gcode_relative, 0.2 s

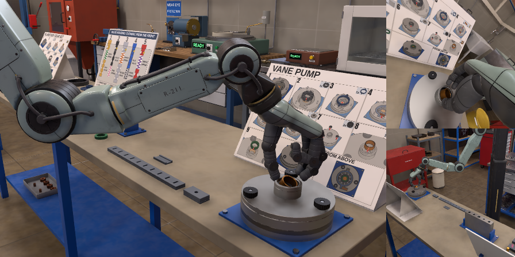R 710 149 109, 0 0 -100, 95 33 0, 38, tips 20 27 149, 31 85 150, 8 84 150, -14 50 75. Base. Camera 622 -575 430, -14 94 -31, 99 15 0

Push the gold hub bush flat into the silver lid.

G91 G1 X-0.4 Y0.0 Z9.6 A0.0 B0.0 C0.0 S38.6
M100 (index) -1.0 -0.1 0.0
M100 (ring) 0.0 -0.6 1.1
